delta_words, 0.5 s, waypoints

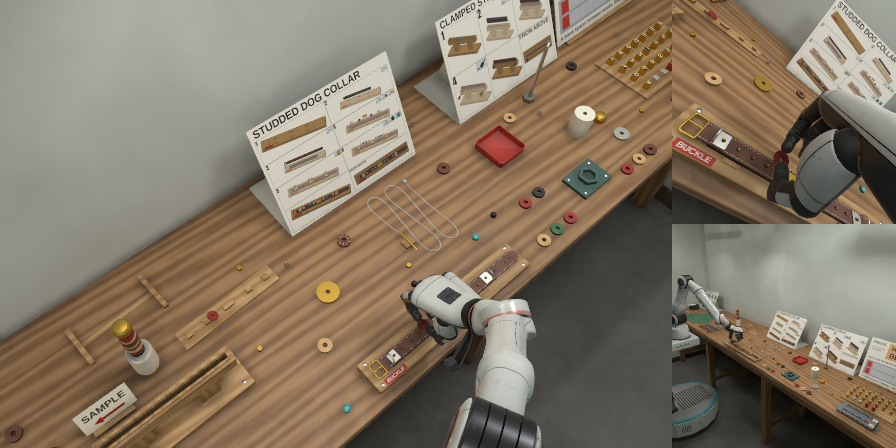R 193 1299 559, -5 100 7, -64 -8 76, 6, tips 25 45 155, 25 84 157, 9 62 96, -15 58 84, -31 58 77. Base. Camera 1361, 0 85 53, 100 0 0

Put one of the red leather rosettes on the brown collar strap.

R right 3 down 10 near 1 tipnear 1 tipright 1 close 6t499504499i501495498m500501499r500501500l501500500 B500500500
